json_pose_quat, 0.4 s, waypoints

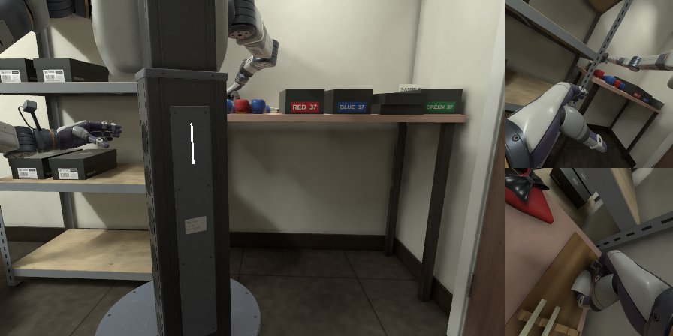R 703 -497 842, 18 -20 -96, 61 79 -5, 33, tips 15 14 124, 15 81 125, 6 43 74, -10 40 66, -21 39 60. L 237 123 764, -30 -93 -23, -87 36 -34, 96, tips 15 12 123, 21 -106 124, 4 -106 125, -13 -107 122, -28 -104 102. Base. Camera -727 171 854, 85 -47 -21, -49 -87 0
{"right": {"position": [0.703, -0.497, 0.842], "rotation": [0.118, 0.315, 0.939, -0.067], "gripper": 0.033, "thumb": [0.015, 0.014, 0.124], "index": [0.015, 0.081, 0.125], "middle": [0.006, 0.043, 0.074], "ring": [-0.010, 0.040, 0.066], "little": [-0.021, 0.039, 0.060]}, "left": {"position": [0.237, 0.123, 0.764], "rotation": [0.428, 0.343, -0.707, 0.447], "gripper": 0.096, "thumb": [0.015, 0.012, 0.123], "index": [0.021, -0.106, 0.124], "middle": [0.004, -0.106, 0.125], "ring": [-0.013, -0.107, 0.122], "little": [-0.028, -0.104, 0.102]}, "base": [0.000, 0.000, 0.000]}

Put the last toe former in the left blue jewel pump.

{"right": {"position": [0.704, -0.497, 0.842], "rotation": [0.117, 0.314, 0.940, -0.068], "gripper": 0.016, "thumb": [0.016, 0.025, 0.123], "index": [0.016, 0.069, 0.124], "middle": [0.006, 0.043, 0.071], "ring": [-0.010, 0.040, 0.063], "little": [-0.020, 0.039, 0.056]}, "left": {"rotation": [0.427, 0.341, -0.710, 0.444]}}
